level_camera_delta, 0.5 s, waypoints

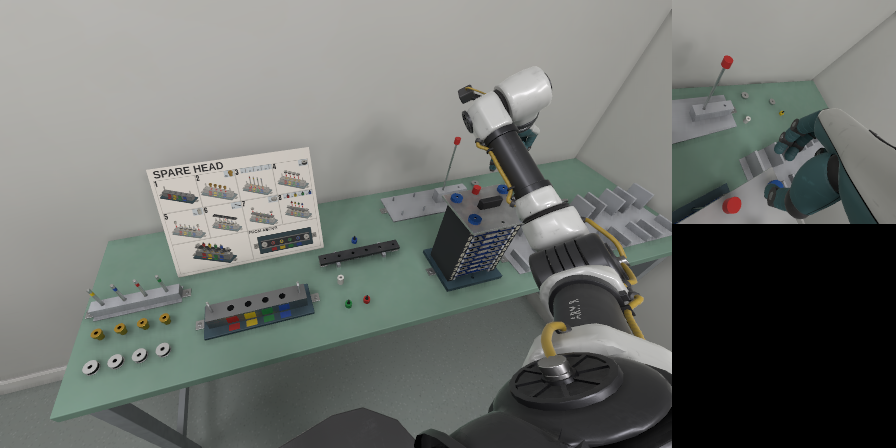R 387 409 623, 5 100 -1, 62 -3 79, 34, tips 15 22 124, 24 71 125, 7 71 125, -10 40 66, -21 39 59. Base. Head -28 45. Camera 714, 0 71 71, 100 0 0

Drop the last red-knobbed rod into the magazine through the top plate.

R502505509500500501499t500500500i500500500m500501500r500500500l500500500 B561405567
